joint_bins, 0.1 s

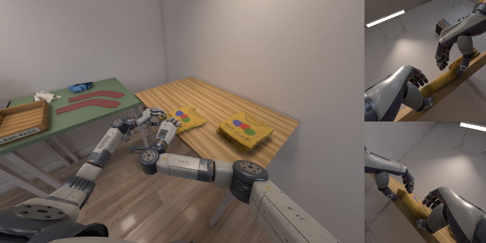R joints 61 -15 -93 82 -28 -100 85, 543 209 30, 79 -8 -61, 62 5 79, 39, tips 15 20 124, 21 73 125, 4 74 125, -13 74 122, -28 76 109. L joints 19 38 -2 79 133 -62 -87, 601 286 21, 51 -73 -46, -23 40 -89, 38, tips 15 -20 124, 21 -73 125, 4 -74 126, -12 -74 121, -28 -76 109. Torso joints 533. Base. Head 17 40. Camera 131 25 454, 73 23 -64, 30 -96 0

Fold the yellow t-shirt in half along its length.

139 126 118 128 142 124 138 104 128 128 128 128 128 128 128 128 128 128 128 128 128 128 128 128 128 128 128 128 128 128 103 128 128 128 128 128 128 128 128 128 128 128 128 128 128 128 128 128 128 128 128 128
